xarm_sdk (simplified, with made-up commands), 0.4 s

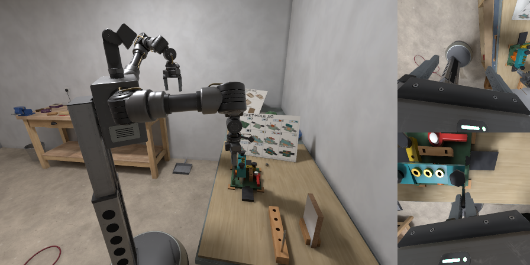R 536 -227 162, 1 -1 -100, -29 -96 0, 9. L 359 261 488, 1 0 -100, 57 -82 0, 110. Base. Camera 99 -1005 691, 29 88 -37, 94 -33 -5
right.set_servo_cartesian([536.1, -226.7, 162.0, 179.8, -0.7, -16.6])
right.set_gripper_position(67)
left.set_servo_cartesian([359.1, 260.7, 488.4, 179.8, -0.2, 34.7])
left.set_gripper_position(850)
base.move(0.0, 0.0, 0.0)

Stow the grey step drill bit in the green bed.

right.set_servo_cartesian([536.3, -226.4, 159.4, 179.7, -0.8, -16.6])
right.set_gripper_position(0)
left.set_servo_cartesian([359.0, 260.4, 488.5, 179.8, -0.2, 34.7])
base.move(0.1, 0.0, 0.0)
